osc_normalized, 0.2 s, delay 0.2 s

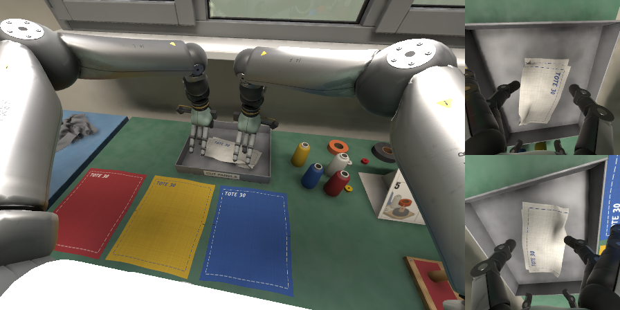R 620 33 904, 7 0 -100, -99 13 -7, 81, tips 0 -55 145, 23 102 129, 0 44 147, -23 103 129. L 639 206 901, 12 0 -99, 99 -10 12, 82, tips 0 55 145, 23 -102 129, 0 -45 147, -23 -103 129. Base. Camera 134 15 1373, 65 11 -75, 16 -99 0

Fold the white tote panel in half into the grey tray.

[0.025, -0.032, -0.060, 0.014, 0.016, -0.050, 0.18, 0.000, 0.026, -0.002, 0.000, 0.000, 0.000, 0.000, -0.042, 0.000, 0.000, 0.000, 0.000, 0.066, -0.023, -0.062, -0.003, -0.002, -0.040, 0.16, 0.000, -0.033, 0.000, 0.000, 0.000, 0.000, 0.000, 0.044, 0.000, 0.000, 0.000, 0.000, 0.000, 0.000, 0.000]
